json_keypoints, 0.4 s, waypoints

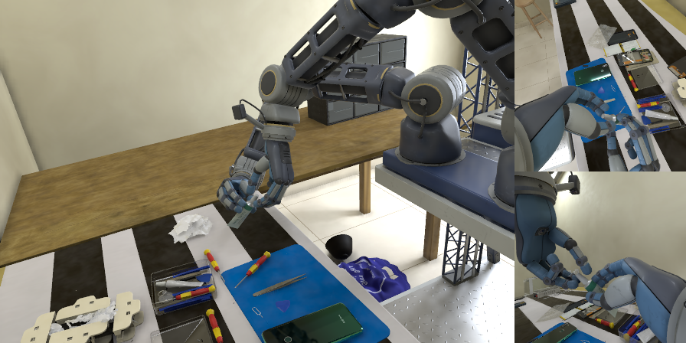R 706 -105 830, 1 98 -21, 83 11 54, 15, tips 12 26 104, 20 53 105, 5 54 105, -8 36 47. L 688 -88 857, 54 -34 -77, 16 -85 49, 18, tips 13 -24 105, 20 -55 105, 6 -55 105, -8 -34 55. Camera 916 557 1225, -31 -85 -42, -91 39 -11
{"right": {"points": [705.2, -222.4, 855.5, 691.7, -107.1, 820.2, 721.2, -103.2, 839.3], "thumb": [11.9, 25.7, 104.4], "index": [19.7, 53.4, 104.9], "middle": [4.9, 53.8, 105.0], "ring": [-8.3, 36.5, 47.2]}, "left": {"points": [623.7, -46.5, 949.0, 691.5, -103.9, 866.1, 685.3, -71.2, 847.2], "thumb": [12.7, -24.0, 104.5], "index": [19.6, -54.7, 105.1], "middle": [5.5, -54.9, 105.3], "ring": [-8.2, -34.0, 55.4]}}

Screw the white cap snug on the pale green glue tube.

{"right": {"points": [705.2, -222.2, 855.5, 697.9, -106.1, 824.2, 715.0, -103.9, 835.4], "thumb": [13.3, 33.0, 102.3], "index": [19.7, 49.7, 103.9], "middle": [5.0, 50.9, 104.4], "ring": [-8.3, 36.1, 47.2]}, "left": {"points": [623.8, -46.6, 948.7, 690.8, -100.1, 863.5, 685.5, -75.1, 848.7], "thumb": [12.7, -29.0, 104.5], "index": [19.6, -50.7, 105.1], "middle": [5.5, -49.9, 105.3], "ring": [-8.2, -34.1, 55.2]}}
